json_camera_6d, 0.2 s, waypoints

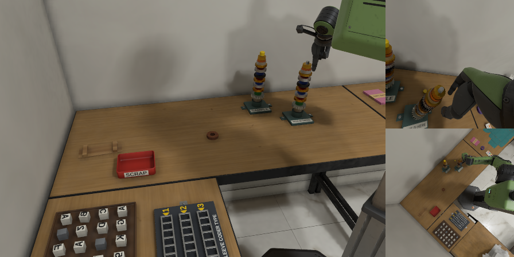R 472 -245 1158, 3 82 57, 44 -53 73, 20, tips 15 21 124, 15 67 125, 7 44 74, -10 40 66. Base. Camera 704, -2 -83 -56
{"arm": {"position": [0.472, -0.245, 1.158], "rotation": [-0.895, -0.231, 0.381, 0.444, -0.526, 0.725], "gripper": 0.020, "thumb": [0.015, 0.021, 0.124], "index": [0.015, 0.067, 0.125], "middle": [0.007, 0.044, 0.074], "ring": [-0.010, 0.040, 0.066]}, "base": [0.000, 0.000, 0.000]}

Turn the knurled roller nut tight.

{"arm": {"position": [0.463, -0.261, 1.182], "rotation": [-0.890, -0.233, 0.393, 0.455, -0.522, 0.721], "gripper": 0.022, "thumb": [0.015, 0.021, 0.124], "index": [0.015, 0.072, 0.125], "middle": [0.007, 0.044, 0.073], "ring": [-0.010, 0.040, 0.066]}, "base": [0.000, 0.000, 0.001]}
